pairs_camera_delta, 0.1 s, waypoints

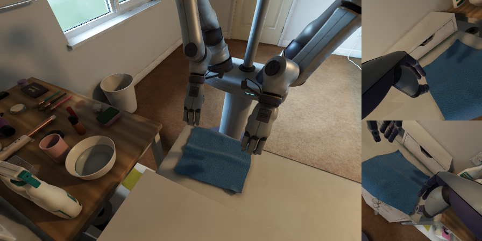R 67 -7 740, 7 66 75, -29 73 -62, 25, tips 16 31 137, 24 72 138, 5 72 137, -14 72 134. L 229 81 606, 5 70 72, 46 -65 60, 24, tips 16 -31 137, 24 -72 138, 6 -72 138, -14 -72 133. Camera 1358, -5 -69 -73

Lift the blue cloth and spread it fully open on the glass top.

R: position x=+5 y=+1 z=+13 rotation rx=-0.3 ry=-3.9 rz=-5.3 grip=+1 thumb thumb_x=+0 thumb_y=+0 thumb_z=+0 index index_x=+0 index_y=+0 index_z=+0 middle middle_x=+0 middle_y=+0 middle_z=+0 ring ring_x=+0 ring_y=+0 ring_z=+0 | L: position x=+0 y=+0 z=+0 rotation rx=+0.2 ry=+0.1 rz=-0.2 grip=-1 thumb thumb_x=+0 thumb_y=+0 thumb_z=+0 index index_x=+0 index_y=+0 index_z=+0 middle middle_x=+0 middle_y=-1 middle_z=+0 ring ring_x=+0 ring_y=+0 ring_z=+0
